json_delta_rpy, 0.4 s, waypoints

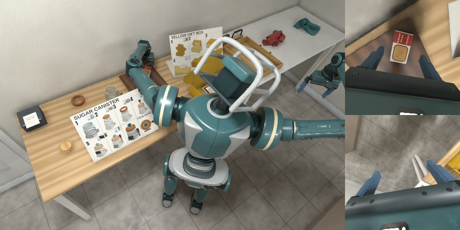R 345 -461 401, 0 0 -100, 0 100 0, 110. L 618 482 101, 26 2 -96, 7 -100 -1, 84. Base. Camera -498 112 1159, 57 7 -82, 22 -97 7

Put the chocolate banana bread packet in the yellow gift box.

{"right": {"position": {"x": 0.5, "y": 0.1, "z": -0.2}}, "left": {"position": {"x": 2.4, "y": -2.0, "z": -71.1}, "rotation": {"roll": 0.0, "pitch": 0.1, "yaw": 0.0}}}
